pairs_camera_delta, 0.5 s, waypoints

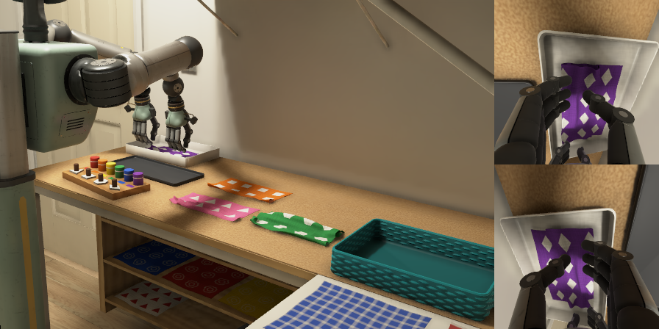R -243 -71 2100, 9 90 42, -58 39 -72, 17, tips 0 -19 145, 23 16 147, 0 17 146, -23 16 147. L -382 -101 2190, 9 90 43, 58 -40 71, 18, tips 0 19 145, 23 -16 147, 0 -17 147, -23 -17 147. Base. Camera 1373, 3 -96 -28

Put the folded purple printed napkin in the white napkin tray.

R: position x=+28 y=-13 z=+37 rotation rx=+13.6 ry=+3.0 rz=-9.0 grip=+1 thumb thumb_x=+0 thumb_y=+0 thumb_z=+0 index index_x=+0 index_y=-1 index_z=+0 middle middle_x=+0 middle_y=+0 middle_z=+0 ring ring_x=+0 ring_y=+0 ring_z=+0 | L: position x=+27 y=-13 z=+35 rotation rx=+13.2 ry=+3.0 rz=-9.2 grip=+1 thumb thumb_x=+0 thumb_y=+1 thumb_z=+0 index index_x=+0 index_y=+0 index_z=+0 middle middle_x=+0 middle_y=+0 middle_z=+0 ring ring_x=+0 ring_y=+0 ring_z=+0 | base forward=+0 left=+0 turn_left=+0.0
